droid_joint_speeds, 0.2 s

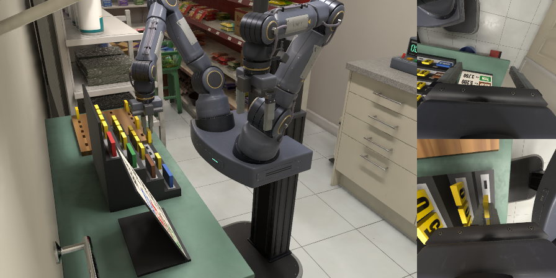R joints 1 24 26 120 -36 54 -35, 358 -120 121, -1 -1 -100, -99 10 0, 11. L joints 22 -22 5 105 -17 91 -18, 240 360 331, 0 0 -100, 0 100 0, 110. Torso joints 509. Base. Camera 788 1098 724, -44 -78 -45, -87 49 0

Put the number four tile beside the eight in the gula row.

[-0.42, 0.51, 0.08, -0.24, -0.21, 0.02, 0.64, 1.00, 0.00, 0.00, 0.00, 0.01, 0.00, -0.01, 0.00, 0.00, 0.002, 0.000, 0.000, 0.00]
